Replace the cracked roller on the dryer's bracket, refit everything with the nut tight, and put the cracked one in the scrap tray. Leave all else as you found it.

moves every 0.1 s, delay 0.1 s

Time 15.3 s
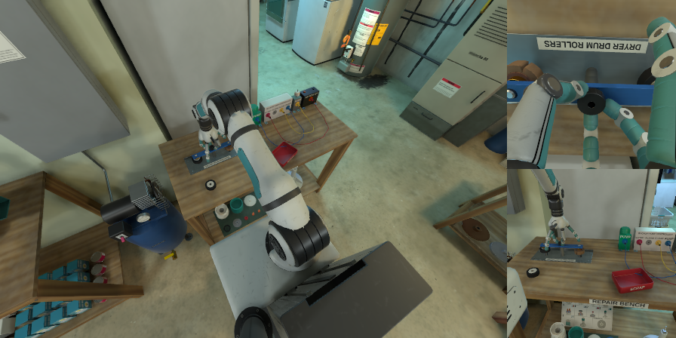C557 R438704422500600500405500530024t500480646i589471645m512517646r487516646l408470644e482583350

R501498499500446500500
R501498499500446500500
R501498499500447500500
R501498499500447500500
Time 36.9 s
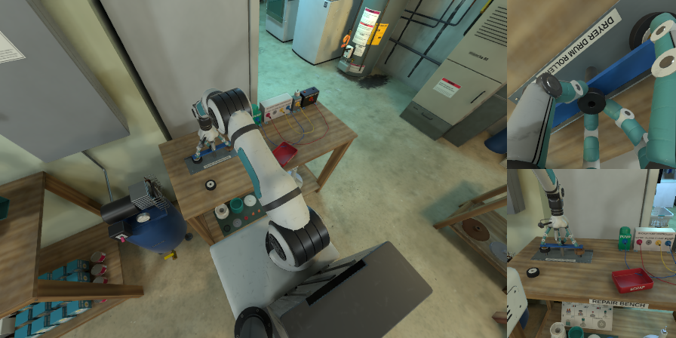C557 R438703422500600500446500584025t500480646i592470644m512518646r488516646l406469644e482583349

R501499499500447500500
R502500500500447500500
R502500500500449500500i498501501r508489493
R502499499500454500500
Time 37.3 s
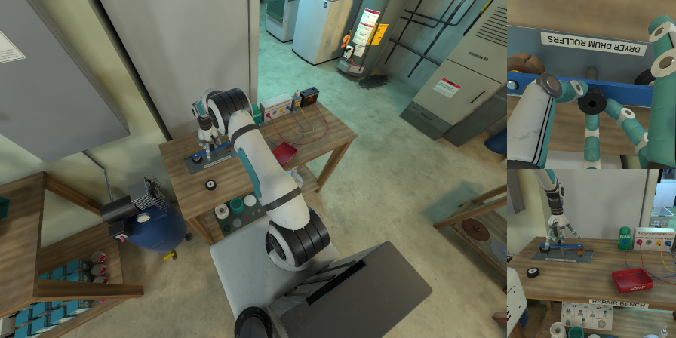C557 R438702422500600500403500522025t500480646i591471645m513517646r489516645l402468641e482582349

R501498499500462500500
R501498499500477500500
hold
hold
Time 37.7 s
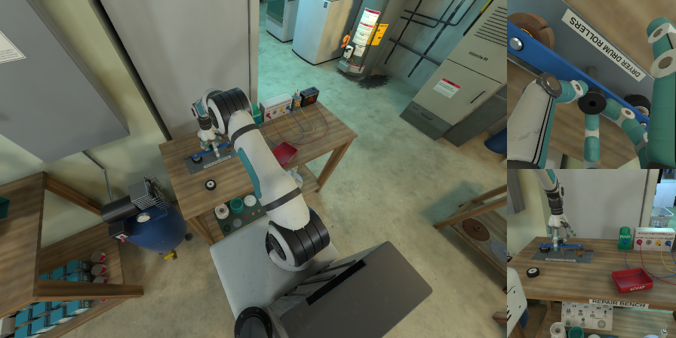C557 R438702422500600500403500477025t500480646i590471645m513517646r489516645l402468641e482582349

R502499500500500500500
hold
R501499499
R501499499
Rm491486492r507489494
R501496500
R501491499
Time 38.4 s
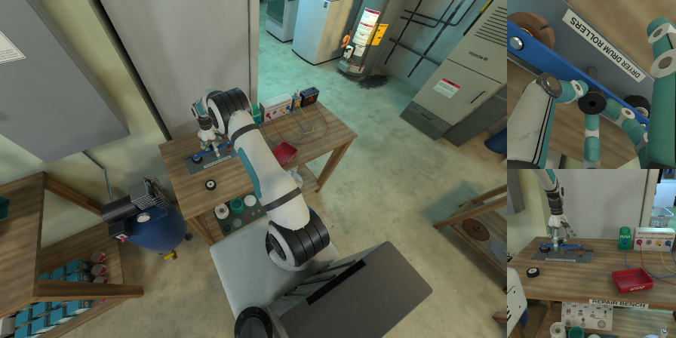C557 R438702422500600500403500477025t500480646i589471645m513517646r489516646l402468641e482582349

R504486497500503500500
R508483494500507500500
R515485489500511500500
R522491481500514500500
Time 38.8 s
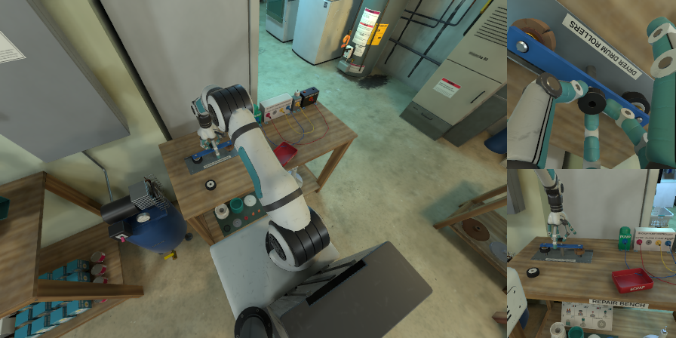C557 R439697421500600500402500482025t500480646i589471645m513518646r488516646l402468641e483578348

R528497476500516500500
R530501475500517500500
R529507476499517500500
R526515478499517500500
